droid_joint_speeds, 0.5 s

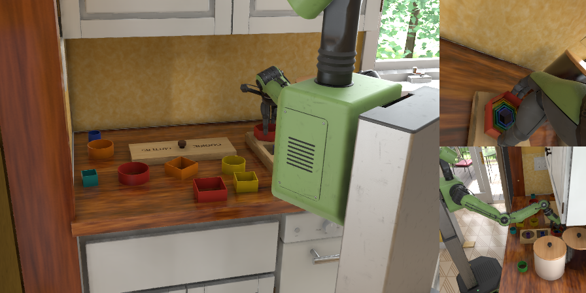R joints 45 35 60 -82 41, 608 -547 73, -1 -1 -100, 48 -88 0, 80, tips 14 0 124, 24 95 125, 6 95 125, -11 43 55. Torso joints 750. Base. Camera -417 794 710, 63 -67 -39, -72 -69 2

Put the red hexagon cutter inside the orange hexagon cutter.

[-0.04, -0.02, -0.05, 0.09, 0.03, 0.32, 0.000, 0.000, 0.000, 0.000, 0.000, 0.000, 0.000, 0.000, 0.000, 0.000, 0.000, 0.000, 0.000, 0.000, 0.000, 0.000]
